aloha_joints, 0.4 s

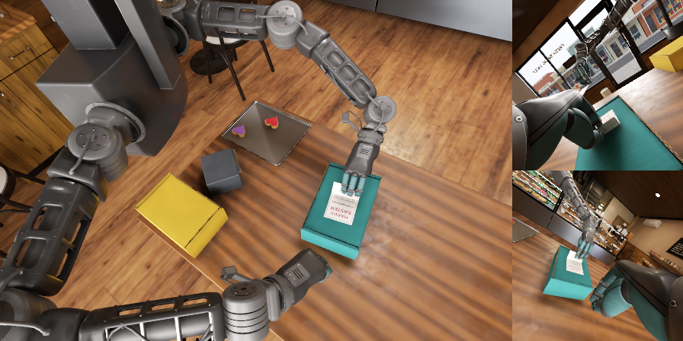R joints 69 92 -81 111 125 -37 -51, 487 -363 167, 19 19 -96, 64 72 27, 0, tips 14 42 123, 22 51 126, 4 50 125, -12 51 122. L joints 89 4 -121 49 0 58 79, 570 -109 103, -11 -38 -92, 25 88 -40, 0, tips 15 -41 123, 21 -53 124, 5 -52 124, -12 -51 121. Torso joints 324. Base. Camera 497 -547 839, -22 53 -82, 97 18 -14
[1.547, 0.066, -2.119, 0.847, 0.002, 1.005, 1.373, 0.00, 0.015, -0.041, 0.123, 0.021, -0.053, 0.124, 0.005, -0.052, 0.124, -0.012, -0.051, 0.121, 1.211, 1.603, -1.409, 1.943, 2.180, -0.637, -0.889, 0.00, 0.014, 0.042, 0.123, 0.022, 0.051, 0.126, 0.004, 0.050, 0.125, -0.012, 0.051, 0.122, 0.324, 0.000, 0.000, 0.000]

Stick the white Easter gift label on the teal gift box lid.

[1.599, 0.043, -2.134, 0.882, -0.116, 0.963, 1.493, 0.00, 0.015, -0.046, 0.121, 0.021, -0.048, 0.123, 0.005, -0.049, 0.122, -0.012, -0.052, 0.121, 1.210, 1.603, -1.409, 1.943, 2.179, -0.637, -0.889, 0.00, 0.014, 0.044, 0.122, 0.022, 0.049, 0.125, 0.005, 0.049, 0.124, -0.012, 0.051, 0.122, 0.324, 0.000, 0.000, 0.000]
